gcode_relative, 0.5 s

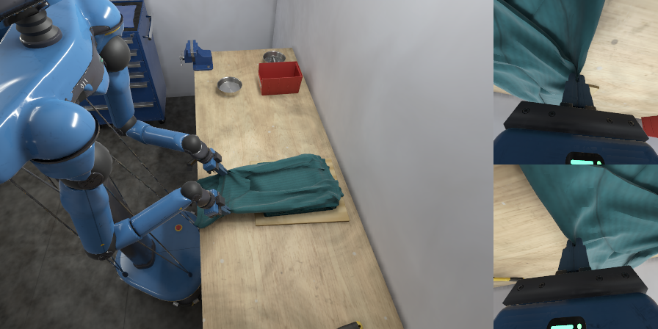R 390 -114 957, 51 3 -86, 4 100 5, 4. L 398 80 958, 52 -7 -85, 4 100 -6, 5. Base. Camera 373 -624 1991, 11 57 -81, 99 -14 3

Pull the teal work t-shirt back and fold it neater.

T1 G91 G1 X-4.2 Y0.8 Z-0.2 A0.0 B0.0 C0.0 S5.6
T2 G91 G1 X-4.9 Y1.2 Z-0.1 A0.3 B0.4 C0.0 S0.0
